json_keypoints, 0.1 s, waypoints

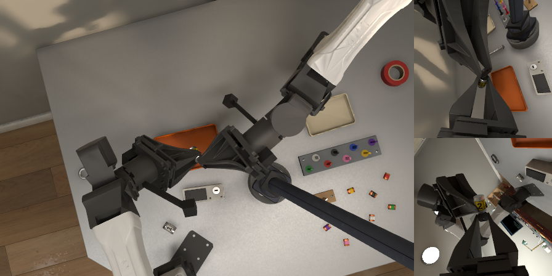R 156 42 192, 26 95 -17, -56 0 -83, 20. L 177 50 182, -26 -75 -61, -25 66 -71, 18. Camera 147 49 989, 4 -6 -100, -83 -55 0
{"right": {"points": [124.3, -71.4, 212.4, 167.1, 42.4, 208.3, 144.8, 42.5, 175.0]}, "left": {"points": [208.8, 139.9, 255.1, 172.4, 62.2, 169.1, 181.9, 37.4, 195.8]}}

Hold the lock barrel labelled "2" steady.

{"right": {"points": [123.8, -71.4, 212.1, 171.4, 42.2, 215.1, 140.2, 42.7, 168.4]}, "left": {"points": [209.0, 139.9, 255.1, 173.0, 60.6, 170.9, 181.0, 39.0, 194.2]}}
